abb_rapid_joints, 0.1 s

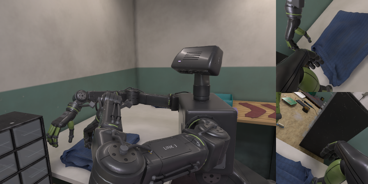R joints 94 13 -84 55 113 -56 -31, 620 45 94, 6 18 -98, 37 91 19, 60, tips 15 9 125, 21 84 125, 4 84 126, -12 85 122, -28 87 109. L joints 103 49 -82 123 83 -74 43, 423 104 110, -2 2 -100, -83 56 2, 60, tips 15 -9 125, 21 -84 125, 4 -84 125, -12 -85 121, -27 -84 111. Torso joints 220. Base. Camera 173 732 461, 14 -97 -20, -99 -14 -4
T_ROB_R: MoveAbsJ [94.3,12.8,-83.5,54.6,112.8,-56.2,-31.2], vmax, fine, tool0;
T_ROB_R: g_MoveTo 59.9;
T_ROB_R: Set_thumb [15.0,9.5,124.5];
T_ROB_R: Set_index [20.8,84.3,125.3];
T_ROB_R: Set_middle [3.9,84.4,125.5];
T_ROB_R: Set_ring [-12.3,85.0,121.6];
T_ROB_R: Set_little [-27.7,87.0,109.1];
T_ROB_L: MoveAbsJ [103.5,48.6,-82.5,122.6,82.8,-73.5,43.2], vmax, fine, tool0;
T_ROB_L: g_MoveTo 59.9;
T_ROB_L: Set_thumb [15.0,-9.5,124.5];
T_ROB_L: Set_index [20.8,-84.3,125.3];
T_ROB_L: Set_middle [3.9,-84.4,125.4];
T_ROB_L: Set_ring [-12.3,-84.8,121.5];
T_ROB_L: Set_little [-26.7,-83.7,110.7];
Set_torso [219.9];
Set_base [0.0,0.0,0.0];

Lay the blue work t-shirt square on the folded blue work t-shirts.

T_ROB_R: MoveAbsJ [94.9,13.2,-83.8,54.8,112.5,-57.3,-30.9], vmax, fine, tool0;
T_ROB_R: Set_thumb [15.1,9.0,124.5];
T_ROB_R: Set_index [21.1,84.5,125.6];
T_ROB_R: Set_middle [4.0,85.1,124.9];
T_ROB_R: Set_ring [-12.2,85.2,121.4];
T_ROB_R: Set_little [-27.4,86.6,108.8];
T_ROB_L: MoveAbsJ [105.0,45.6,-83.4,124.8,78.4,-77.8,56.2], vmax, fine, tool0;
T_ROB_L: g_MoveTo 60.1;
T_ROB_L: Set_thumb [15.1,-9.4,124.5];
T_ROB_L: Set_index [20.8,-84.5,125.3];
T_ROB_L: Set_middle [3.8,-84.7,125.3];
T_ROB_L: Set_ring [-12.4,-84.6,121.4];
T_ROB_L: Set_little [-27.7,-86.7,108.7];
